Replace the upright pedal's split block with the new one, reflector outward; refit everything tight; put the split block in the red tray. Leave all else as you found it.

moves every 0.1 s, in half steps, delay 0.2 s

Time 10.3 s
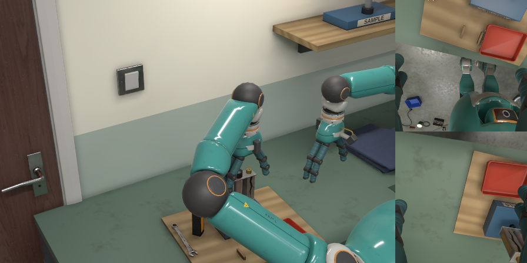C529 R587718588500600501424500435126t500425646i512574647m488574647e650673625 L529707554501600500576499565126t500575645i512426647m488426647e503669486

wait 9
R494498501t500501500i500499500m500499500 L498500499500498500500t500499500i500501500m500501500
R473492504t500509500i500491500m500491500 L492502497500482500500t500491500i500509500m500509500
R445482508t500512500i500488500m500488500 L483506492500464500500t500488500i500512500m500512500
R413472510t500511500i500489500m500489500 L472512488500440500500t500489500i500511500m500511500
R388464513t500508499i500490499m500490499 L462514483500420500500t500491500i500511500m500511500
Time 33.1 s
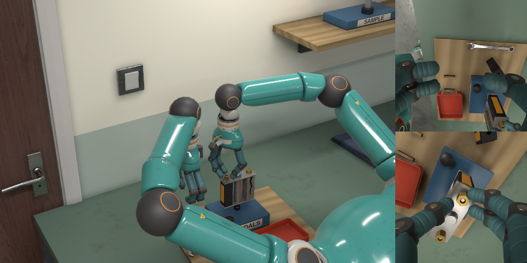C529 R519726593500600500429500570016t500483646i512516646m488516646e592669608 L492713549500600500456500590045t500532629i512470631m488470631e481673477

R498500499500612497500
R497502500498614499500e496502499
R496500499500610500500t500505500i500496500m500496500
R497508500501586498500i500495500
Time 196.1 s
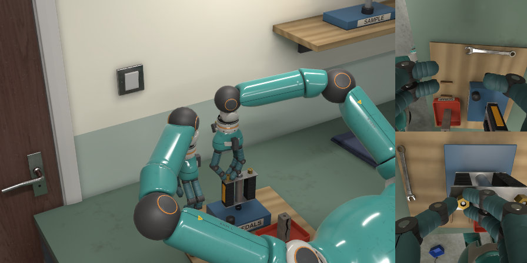C529 R519726593500600500581500558007t500487646i512511646m488511647e593665605 L491720550500600500456500590046t500532629i512469631m488469631e479675477

R503500500500388500500t500497500m500505500
R503502500499388502500t500499500
R503500500499386502500m500500499
R502500501500386503500e498520516
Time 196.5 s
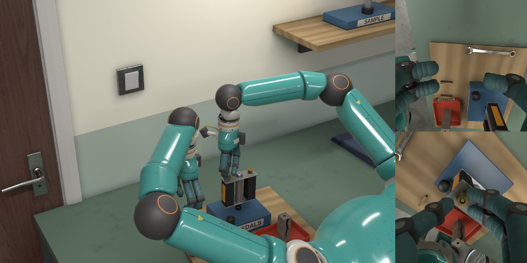C529 R520726593500600500505500600017t500482646i512516646m488517647e592671610 L491720550500600500456500590046t500532629i512469631m488469631e479675477

R500500500500388503500
R502500501500388500500
R502502501500386500500e495512506
R502500501500386500500
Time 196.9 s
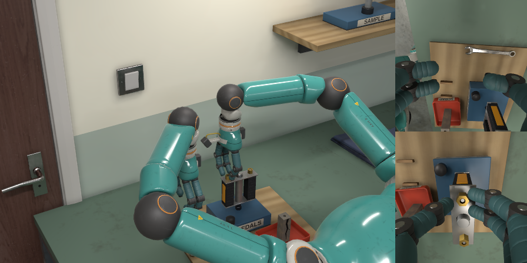C529 R520726593500600500437500578016t500483646i512516646m488516646e591676613 L491720550500600500456500590046t500532629i512469631m488469631e479675477

R502498501499386502500e495512506
R500502503499388502500
R499500502500388503500
R499500502502388501500e495516506
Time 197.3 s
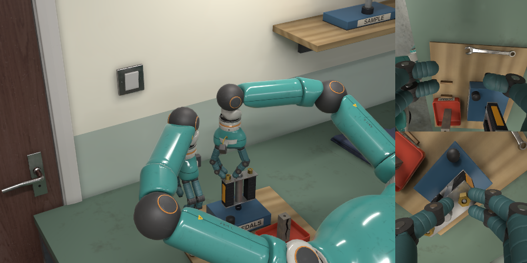C529 R520726594500600500400500496016t500483646i512516646m488516646e591679615 L491720550500600500456500590046t500532629i512469631m488469631e479675477

R499500502500386500500
R499500502500386500500
R499502502499388502500e496514505
R497500500500388503500
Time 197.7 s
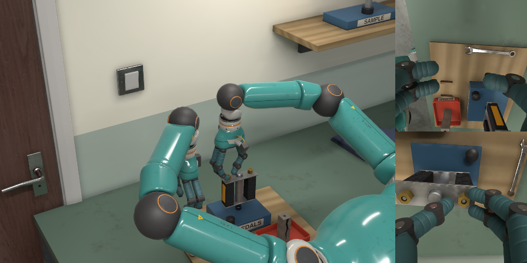C529 R520726594500600500428500430016t500483646i512516646m488516646e589684616 L491720550500600500456500590046t500532629i512469631m488469631e479675477

R497498500500388503500
R498500499500388500500e492516501
R497500500500388500500
R498500499502386501500e496506499
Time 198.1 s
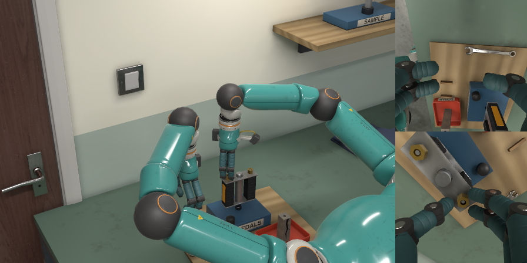C529 R520726594500600500513500401016t500483646i512516646m488516646e588686617 L491720550500600500456500590046t500532629i512469631m488469631e479675477

R498502499502390501500t500504500i500496500m500497500
R498506499499412502500t500505500i500495500m500496500e500506503
R497512500499438502500t500505500
R499508502500468500500t500505500i500495500m500496500
